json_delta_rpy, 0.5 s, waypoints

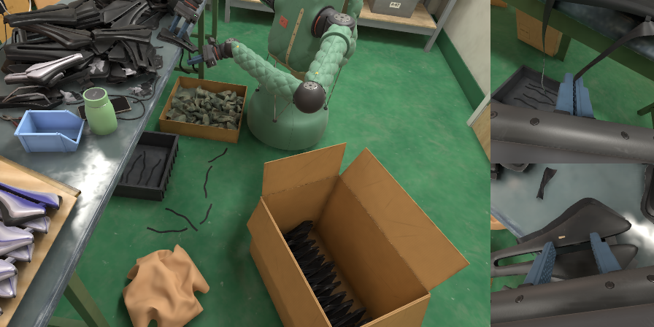R 718 -155 766, 63 3 -78, 8 -100 2, 50. L 694 -81 649, 81 -47 -36, -47 -88 10, 2. Camera 1424 1138 1506, -47 -49 -73, -78 61 9

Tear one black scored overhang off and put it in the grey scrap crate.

{"right": {"position": {"x": 2.5, "y": 0.7, "z": -16.5}, "rotation": {"roll": 1.1, "pitch": 1.9, "yaw": 0.1}}, "left": {"position": {"x": 1.9, "y": 67.4, "z": -10.6}, "rotation": {"roll": 11.6, "pitch": 8.5, "yaw": 17.3}, "grip": 0.00}}
